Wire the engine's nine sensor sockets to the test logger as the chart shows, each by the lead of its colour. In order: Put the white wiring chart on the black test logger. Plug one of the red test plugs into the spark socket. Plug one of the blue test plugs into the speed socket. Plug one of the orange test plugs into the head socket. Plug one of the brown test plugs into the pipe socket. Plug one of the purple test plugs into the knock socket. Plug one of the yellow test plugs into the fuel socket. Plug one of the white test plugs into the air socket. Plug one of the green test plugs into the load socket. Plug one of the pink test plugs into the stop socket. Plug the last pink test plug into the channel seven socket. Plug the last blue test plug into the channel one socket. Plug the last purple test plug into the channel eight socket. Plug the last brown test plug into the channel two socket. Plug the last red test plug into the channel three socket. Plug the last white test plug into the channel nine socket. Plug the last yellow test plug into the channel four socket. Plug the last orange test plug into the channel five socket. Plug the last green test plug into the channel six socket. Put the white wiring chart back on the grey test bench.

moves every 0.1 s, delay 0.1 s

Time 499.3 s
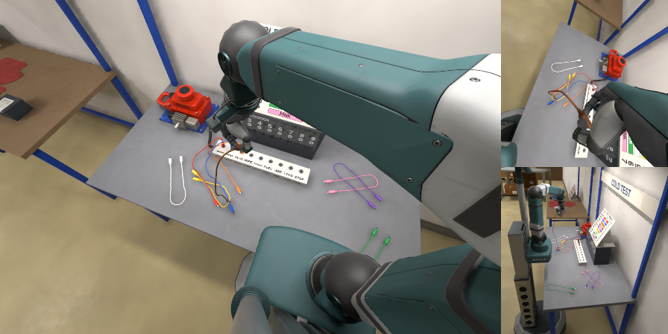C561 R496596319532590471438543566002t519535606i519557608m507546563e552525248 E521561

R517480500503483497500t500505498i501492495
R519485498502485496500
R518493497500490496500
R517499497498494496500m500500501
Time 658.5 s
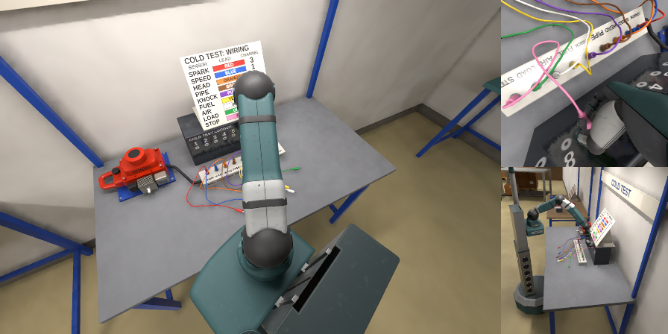C553 R503679444544567561437571467002t519535606i518557608m507545563e502566357 E454554

Rt500516491i503484490
hold
R497498506t500514493i503486492
R499498503t499506497i500494497
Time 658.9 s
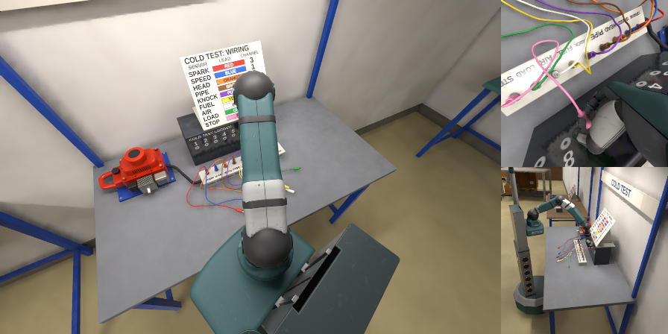C553 R502679444543567561437571467002t520535606i519557608m507545563e502567357 E454554

R500498500t499499500i499500500
R500499500t500497500i500503499
R501499500500501500500t500495500i500505499
R500495495t499494499i499509499m500499504
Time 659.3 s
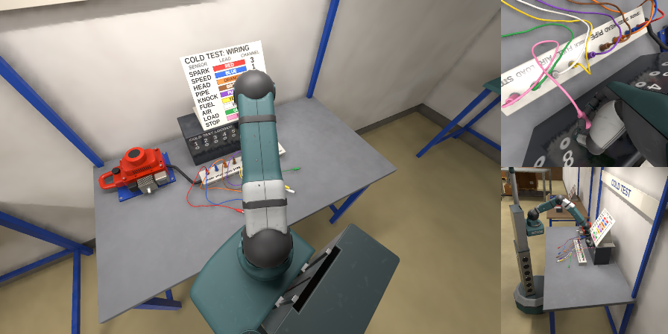C553 R503679443543566561438571467004t520533606i518559608m507545563e502566356 E454554

R498490487500499500500t498495500i499507500m500498507
R496480482t498498500i499504500m500498507
R495469480499499500500t499500501m500499507
R497464472495496499500t499501501i500499500
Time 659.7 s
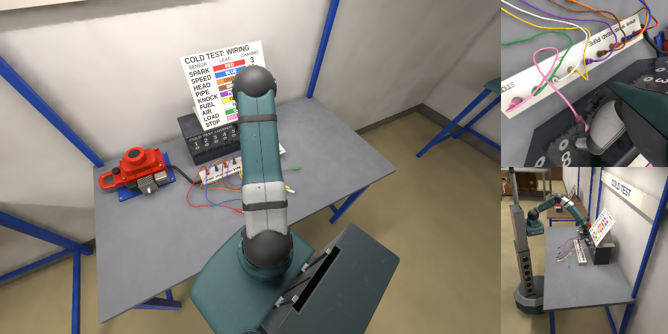C553 R502674439543566562438571467013t518527606i517567607m507543569e502560352 E454554

R501464461490493497500m499500503
R505471454485491496500
R507481452482489496500m500501501
R508489450480488497500
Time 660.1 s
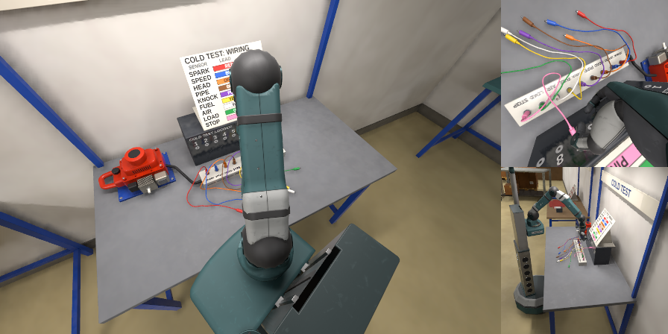C553 R502660423540572557444568453012t517528607i517566607m506543573e503548341 E454554

R508493448479488497500
R508496448478488498500
R508500448478488499500
R507507449478488500500
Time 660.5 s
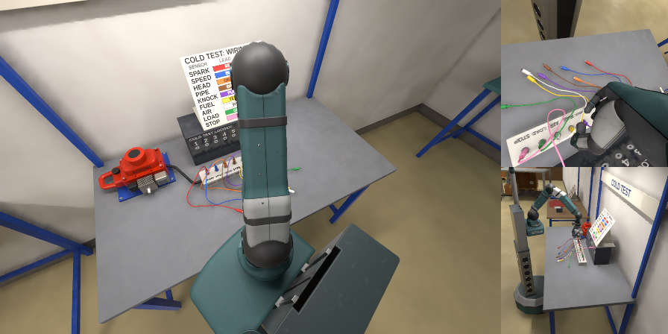C553 R504657403535583543456555429012t517528607i517566607m507544574e504543334 E454554

R506515450479489501500
R505526452480489502500
R505536454481490503500
R504543458482491503500
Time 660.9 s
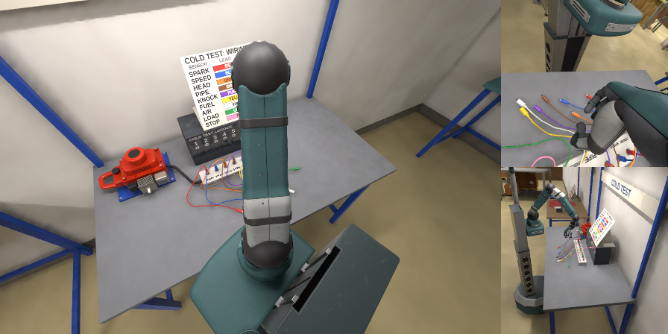C553 R507664379527594520471527408012t517528607i517566607m507544574e504543335 E454554

R504547463484493503500
R503545472488495503500
R502541481492496502500
R501533490496498501500
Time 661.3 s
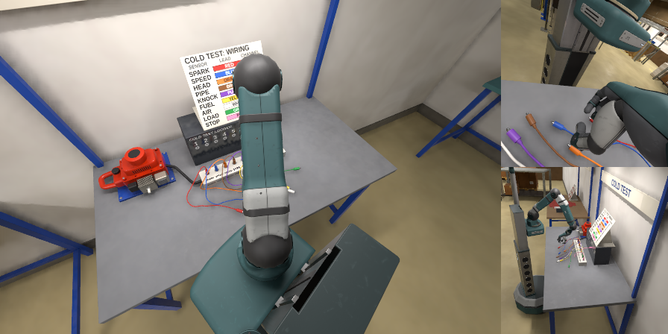C553 R508683362521598500481504402012t517528607i517566607m507544574e503554347 E454554

R501525496
R500513499500500500500
R500505500
hold
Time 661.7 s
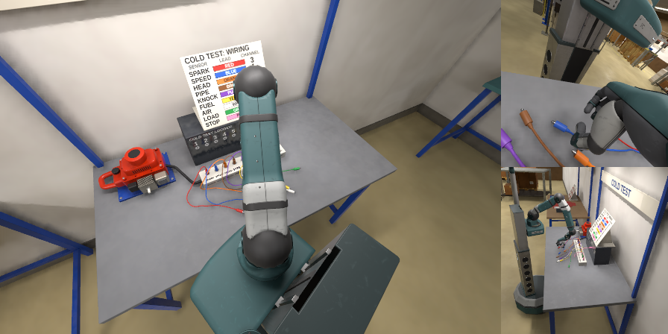C553 R509694359520598497483500402012t517528607i517566607m507544574e503562354 E454554

hold
R503506500500501500500
R506514500500502500500
R508520500500503500500
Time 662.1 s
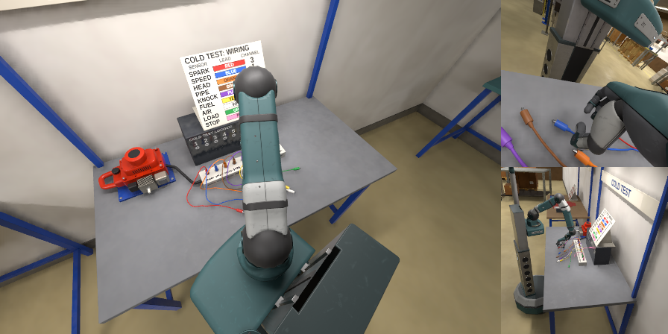C553 R509695359520598497482501402012t517528607i517566607m507544574e503563355 E454554

R509522501500503500500
R507523500500503500500
R506522500
R503520500500501500500
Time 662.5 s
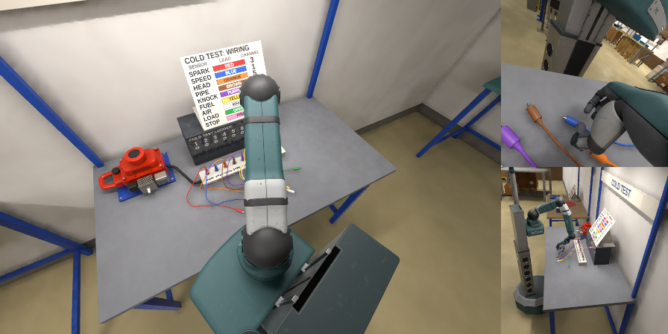C553 R512703359520598495478500402012t517528607i517566607m507544574e506571360 E454554

R501516500
R500509500
hold
hold
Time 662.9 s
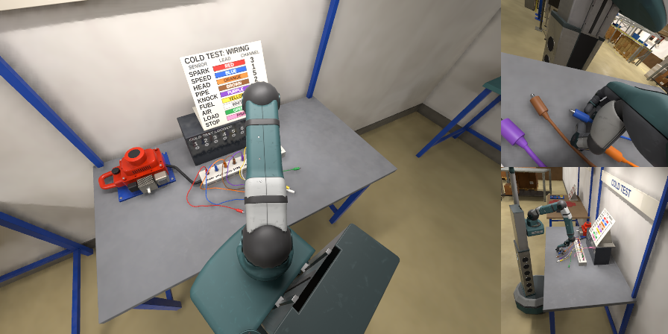C553 R513711359520598495477500403012t517528606i517566607m507544574e507577363 E454554

Rt500499500
Rt500504500i500495500
hold
Rt500504500
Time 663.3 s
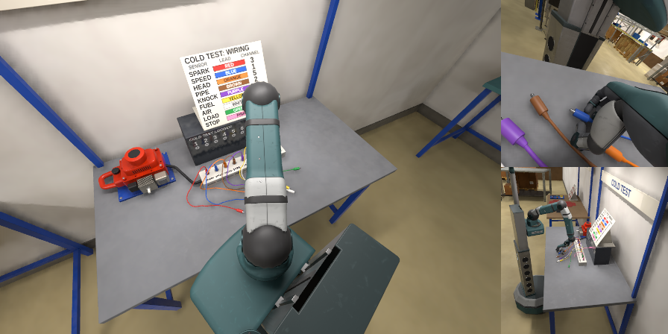C553 R513711359520598495477500403011t517529606i517565608m507544574e507577363 E454554

Rt500503500i500495500
hold
Rt500502500i501495500
Rt501501498i501497498
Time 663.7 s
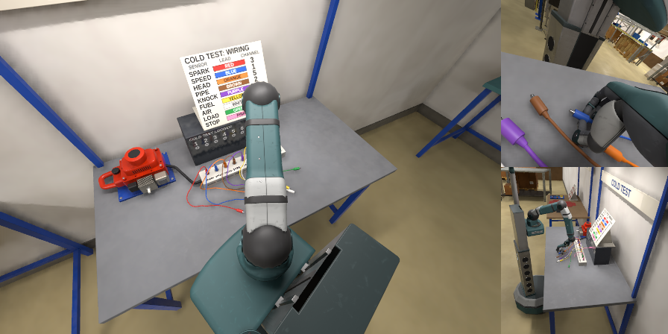C553 R513711359520598495477500403004t517533607i518560608m507544574e507577363 E454554

Rt501508496i502491495m500500497
Rt502514492i503487491
Rt502515492i503486491m500500497
Rt501516492i503485492m500500497
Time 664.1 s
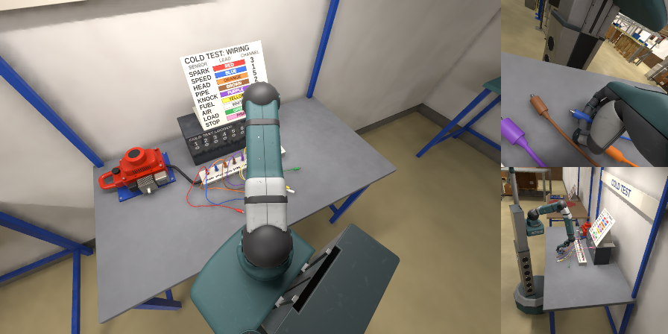C553 R513711359520598495477500403002t518534605i519557607m507544572e507577363 E454554

Rm500500497
Rm500500497
R500499500t502515492i503485491m500500497
R500498500
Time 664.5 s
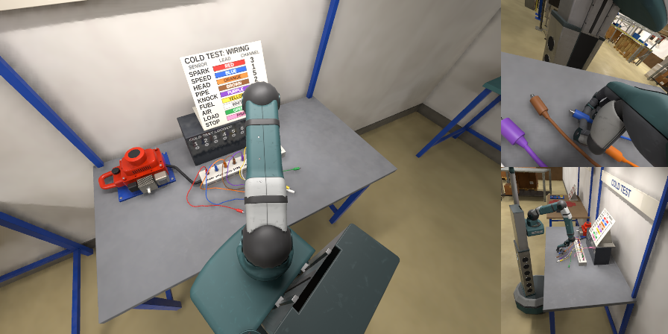C553 R513711359520598495477500403001t517535606i519557607m507544569e507577363 E454554

R500496499m500500497
R500494499
R500490500m500500497
R500488500
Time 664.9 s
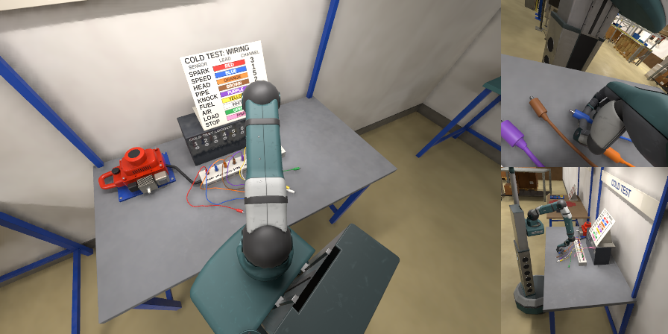C553 R513710359520598495477500403001t518535606i519557607m507544565e507575362 E454554

R500487500
R500488500
R500492500
hold
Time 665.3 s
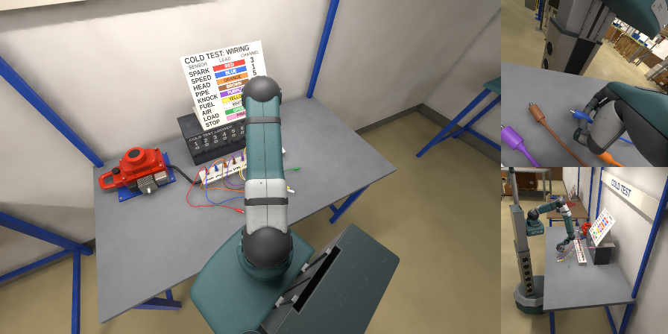C553 R513704359520598495477500403001t518535606i519557607m507544563e507571360 E454554

hold
R500499500
R500490500
R500480500501501499500
